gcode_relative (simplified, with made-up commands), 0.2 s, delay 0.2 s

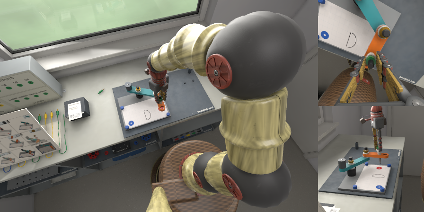R 431 136 160, -5 -4 -100, 64 -77 0, 27. Camera 37 186 876, 44 -5 -90, -10 -99 0

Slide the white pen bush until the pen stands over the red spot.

G91 G1 X0.3 Y0.2 Z-0.2 A0.0 B0.0 C0.0 S18.8
